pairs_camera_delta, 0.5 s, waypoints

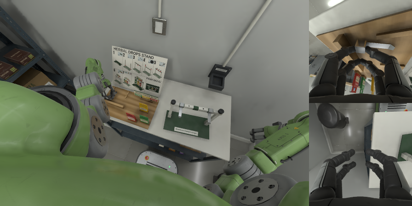R 559 196 616, 0 49 87, -94 -29 16, 25, tips 18 -20 147, 18 20 147, -18 21 147, -18 -20 146. L -338 -44 876, 22 80 56, 64 -55 54, 16, tips 19 16 145, 18 -16 145, -18 -4 146, -18 5 146. Base. Head 19 61. Camera 783, 0 -49 -87

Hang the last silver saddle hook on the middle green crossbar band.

R: position x=+0 y=-1 z=+0 rotation rx=+0.0 ry=-0.1 rz=+0.0 grip=+1 thumb thumb_x=+0 thumb_y=+1 thumb_z=-1 index index_x=+0 index_y=+0 index_z=+0 middle middle_x=+0 middle_y=+0 middle_z=+0 ring ring_x=+0 ring_y=+0 ring_z=+0 | L: position x=+0 y=-13 z=-25 rotation rx=-0.5 ry=+0.3 rz=-0.4 grip=-15 thumb thumb_x=+0 thumb_y=-27 thumb_z=-15 index index_x=+0 index_y=+39 index_z=-24 middle middle_x=+0 middle_y=+40 middle_z=-31 ring ring_x=+0 ring_y=-40 ring_z=-31 | base forward=+0 left=+0 turn_left=+0.0
